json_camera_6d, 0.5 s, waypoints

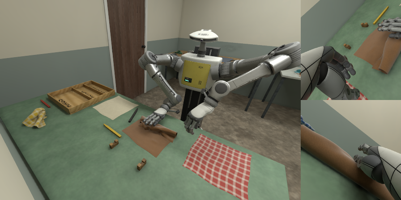R 27 185 880, -39 92 -5, -45 -24 -86, 40, tips 30 104 102, 28 154 105, 5 166 110, -19 156 105. L 218 144 700, -3 87 50, 88 -21 42, 32, tips 15 -27 134, 25 -75 135, 6 -75 136, -11 -75 132. Base. Camera 1410, 3 -87 -50
{"right": {"position": [0.027, 0.185, 0.880], "rotation": [0.802, 0.313, -0.509, -0.454, -0.236, -0.859], "gripper": 0.040, "thumb": [0.030, 0.104, 0.102], "index": [0.028, 0.154, 0.105], "middle": [0.005, 0.166, 0.110], "ring": [-0.019, 0.156, 0.105]}, "left": {"position": [0.218, 0.144, 0.700], "rotation": [-0.470, -0.450, 0.759, 0.882, -0.212, 0.421], "gripper": 0.032, "thumb": [0.015, -0.027, 0.134], "index": [0.025, -0.075, 0.135], "middle": [0.006, -0.075, 0.136], "ring": [-0.011, -0.075, 0.132]}, "base": [0.000, 0.000, 0.000]}

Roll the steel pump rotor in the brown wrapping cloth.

{"right": {"position": [0.015, 0.195, 0.869], "rotation": [0.801, 0.318, -0.508, -0.454, -0.231, -0.861], "gripper": 0.046, "thumb": [0.029, 0.098, 0.108], "index": [0.029, 0.154, 0.105], "middle": [0.005, 0.166, 0.110], "ring": [-0.019, 0.156, 0.106]}, "left": {"position": [0.218, 0.145, 0.700], "rotation": [-0.471, -0.450, 0.759, 0.882, -0.212, 0.421], "gripper": 0.032, "thumb": [0.015, -0.026, 0.134], "index": [0.025, -0.075, 0.135], "middle": [0.006, -0.075, 0.136], "ring": [-0.011, -0.075, 0.132]}, "base": [0.000, 0.000, 0.000]}
